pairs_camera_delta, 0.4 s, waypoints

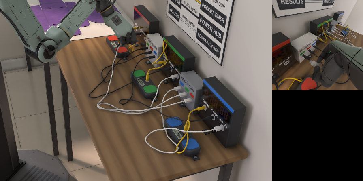R -34 -221 1760, 19 57 80, 62 56 -55, 3, tips 23 39 129, 24 70 131, 8 54 75, -13 52 67. Base. Camera 1702, 4 -82 -57

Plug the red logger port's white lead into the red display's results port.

position x=+12 y=-23 z=+55 rotation rx=-3.2 ry=+13.1 rz=+7.2 grip=-3 thumb thumb_x=+2 thumb_y=+12 thumb_z=-5 index index_x=+2 index_y=-11 index_z=-6 middle middle_x=+0 middle_y=+0 middle_z=+0 ring ring_x=+0 ring_y=-1 ring_z=+0 | base forward=+0 left=+0 turn_left=+0.1
